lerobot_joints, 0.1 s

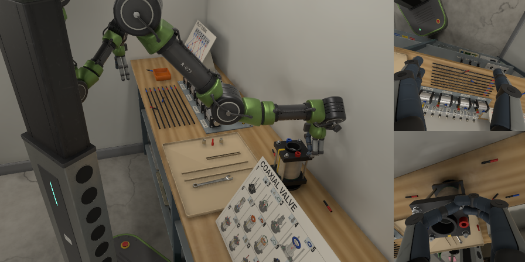R joints 48 34 57 40 -93 90, 522 -609 1029, -1 0 -100, -72 -69 0, 0, tips 0 -8 129, 12 1 127, -12 13 131. L joints 7 -6 131 -34 -99 -135, 414 319 1136, 0 0 -100, 42 91 0, 126, tips 0 75 145, 12 -74 147, -12 -74 147. Torso joints 830. Base. Camera -518 -900 1780, 65 52 -55, 63 -78 1
{"right_j1.pos": 48.2, "right_j2.pos": 34.3, "right_j3.pos": 57.1, "right_j4.pos": 39.8, "right_j5.pos": -92.6, "right_j6.pos": 89.8, "right_grip.pos": 0, "right_thumb_x.pos": 0.0, "right_thumb_y.pos": -7.7, "right_thumb_z.pos": 128.8, "right_index_x.pos": 11.5, "right_index_y.pos": 0.7, "right_index_z.pos": 127.0, "right_middle_x.pos": -11.5, "right_middle_y.pos": 12.9, "right_middle_z.pos": 131.3, "left_j1.pos": 6.8, "left_j2.pos": -5.7, "left_j3.pos": 130.6, "left_j4.pos": -33.6, "left_j5.pos": -99.1, "left_j6.pos": -134.9, "left_grip.pos": 100, "left_thumb_x.pos": 0.0, "left_thumb_y.pos": 75.2, "left_thumb_z.pos": 145.4, "left_index_x.pos": 11.5, "left_index_y.pos": -74.1, "left_index_z.pos": 146.5, "left_middle_x.pos": -11.5, "left_middle_y.pos": -74.1, "left_middle_z.pos": 146.5, "t1.pos": 829.6, "forward.pos": 0.0, "left.pos": 0.0, "turn_left.pos": 0.0}

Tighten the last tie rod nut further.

{"right_j1.pos": 48.4, "right_j2.pos": 33.1, "right_j3.pos": 59.1, "right_j4.pos": 40.0, "right_j5.pos": -90.7, "right_j6.pos": 92.5, "right_grip.pos": 0, "right_thumb_x.pos": 0.0, "right_thumb_y.pos": 7.8, "right_thumb_z.pos": 116.8, "right_index_x.pos": 11.5, "right_index_y.pos": -4.8, "right_index_z.pos": 123.0, "right_middle_x.pos": -11.5, "right_middle_y.pos": -4.6, "right_middle_z.pos": 121.3, "left_j1.pos": 6.8, "left_j2.pos": -5.7, "left_j3.pos": 130.6, "left_j4.pos": -33.6, "left_j5.pos": -99.1, "left_j6.pos": -134.9, "left_grip.pos": 100, "left_thumb_x.pos": 0.0, "left_thumb_y.pos": 75.2, "left_thumb_z.pos": 145.4, "left_index_x.pos": 11.5, "left_index_y.pos": -74.1, "left_index_z.pos": 146.5, "left_middle_x.pos": -11.5, "left_middle_y.pos": -74.1, "left_middle_z.pos": 146.5, "t1.pos": 829.6, "forward.pos": -0.1, "left.pos": -0.1, "turn_left.pos": 0.0}
